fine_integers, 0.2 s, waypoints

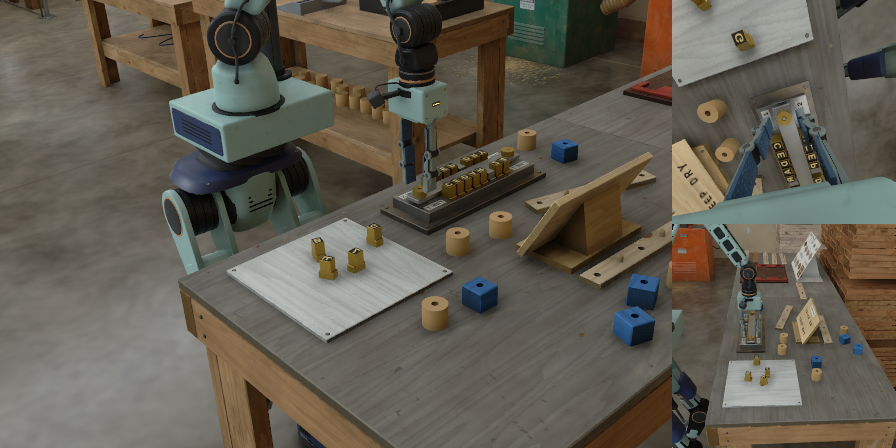R 392 130 77, 0 0 -100, -100 3 0, 43. Base. Camera 1372 -797 704, -71 53 -47, 62 78 -7
39171,13004,7733,-21870,22552,-15,4335,0,0,0

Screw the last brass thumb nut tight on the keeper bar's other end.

39171,13004,11733,-21902,22530,-16,4335,-41,-27,1
